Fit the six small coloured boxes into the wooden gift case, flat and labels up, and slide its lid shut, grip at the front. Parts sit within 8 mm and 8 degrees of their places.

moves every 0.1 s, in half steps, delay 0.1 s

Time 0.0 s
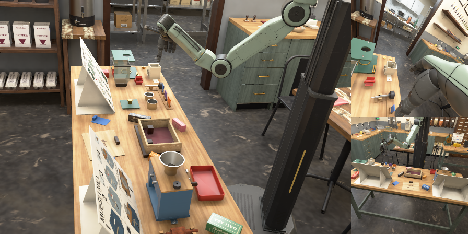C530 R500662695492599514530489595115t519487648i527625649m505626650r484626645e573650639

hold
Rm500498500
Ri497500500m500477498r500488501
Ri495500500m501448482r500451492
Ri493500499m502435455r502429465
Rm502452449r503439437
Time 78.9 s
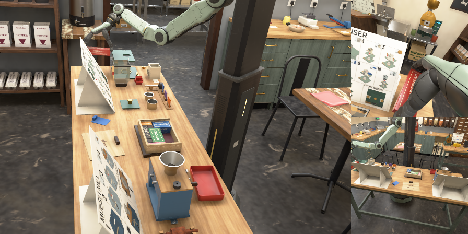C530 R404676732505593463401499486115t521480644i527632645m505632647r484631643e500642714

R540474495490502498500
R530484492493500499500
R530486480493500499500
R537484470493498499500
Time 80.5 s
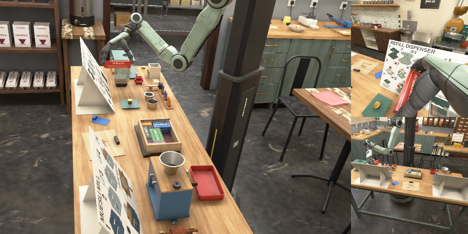C530 R441673673517586451407497463115t519479643i527632646m505631647r484631643e526667688

R545526406504482500500
R545526406505482502500
R545526406508482503500
R545526406508482503500t498514503m501492502
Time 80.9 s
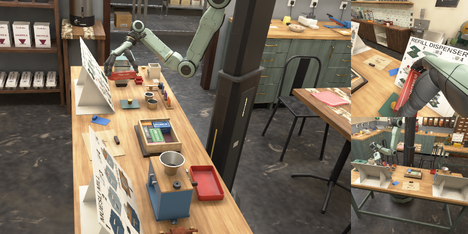C530 R451680653522588458413498450115t520480644i527632646m505632647r484631643e535671679

R547526407509482504500
R547528407510482506500
R547530407511484508500
R546532408512484510500
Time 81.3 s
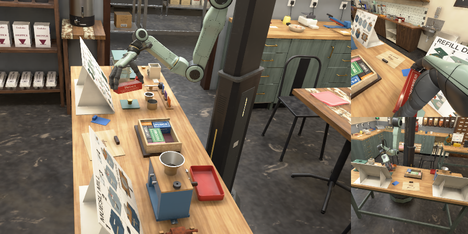C530 R462686632524592469421500439115t520480643i528632646m506632647r484631643e544673672

R544536413513486512500
R539536422511486513500
R531536442510490511500
R521534461507492510500
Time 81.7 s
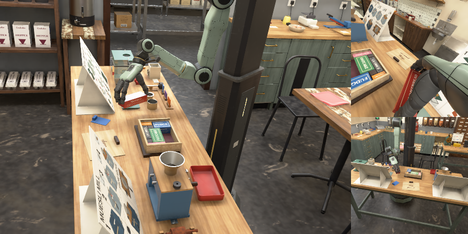C530 R470693616520596480428500431115t520480643i528632646m506632647r484631643e554675670

R511530477504494507500
R507526487503496505500
R504526494
R501528497
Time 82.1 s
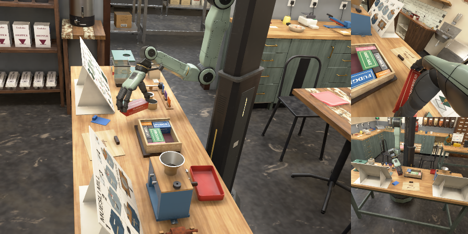C530 R473700610515598485431500428115t520480643i528632646m506632647r484631643e558675670

R500520500
R500508500
hold
hold
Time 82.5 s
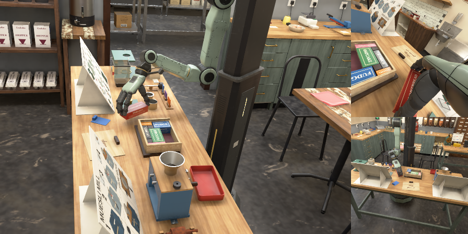C530 R473705610515598485431500427115t520480643i528632646m506632647r484631643e559675671

R498514501497500499500t497513502i499484504m500492501r500493502
R496530502
R496534502497500499500
R498528501497500499500
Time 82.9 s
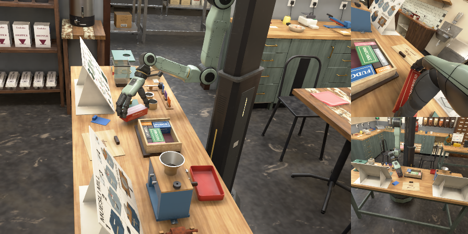C530 R473709610516597484431499427115t520480643i527632645m505632647r484631643e560675671

R501524502
R501518502t497510502i500488504m501494501r501495502
R500510500t499503501i500496502m500498501r500498501
Rt500499500i500501500m500501500r500501500
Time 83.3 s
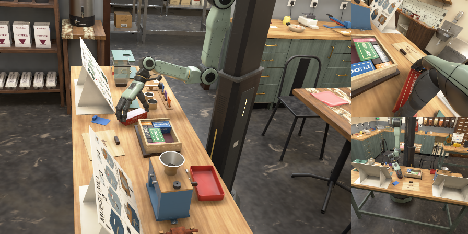C530 R473714610516597483431499427115t520480643i527632645m505632647r484631643e561675672

Rt500499499i500500499r500501499
Ri500500499m500501499
Rt500500499i500501499r500501499
Rt496498498i500503498m500503497r500503498
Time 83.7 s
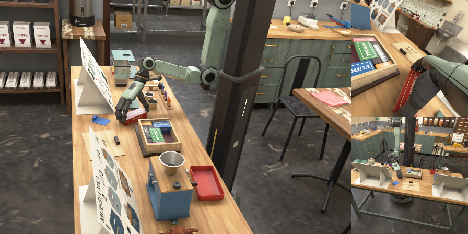C530 R473714610516597483431499427115t520478642i527634644m505633646r484633642e561675672

Rt505494496i500505496m500505495r500506495
Rt500494496i500504497m500505496r500506495
Rt500498499r500504497
hold
